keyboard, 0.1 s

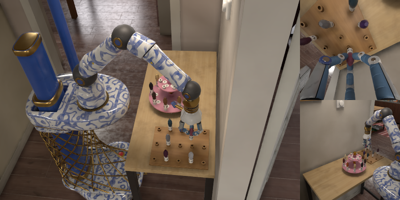R 83 1134 868, 1 100 0, 94 -1 33, 14, tips 0 -14 146, 13 7 145, -14 8 146. Base. Camera 2070, -6 73 68, 100 9 0

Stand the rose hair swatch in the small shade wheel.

> a4 r14 w16 x14
